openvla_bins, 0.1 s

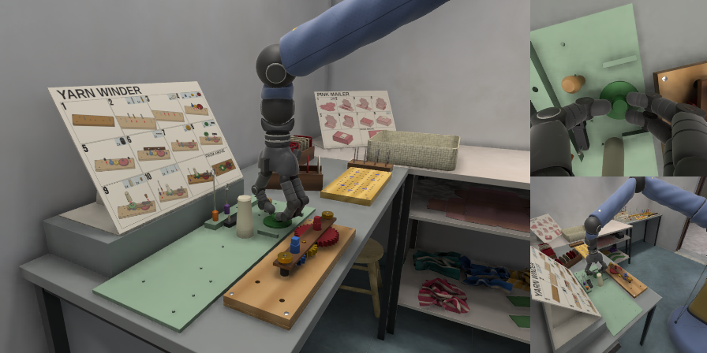R 30 96 872, 1 96 29, 70 20 -69, 21, tips 0 -23 158, 15 21 160, -15 21 160. Base. Camera 373, 0 -96 -29

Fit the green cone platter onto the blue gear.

128 128 128 128 128 128 22 128 127 128 128 128 128 128 128 128 128 128 128
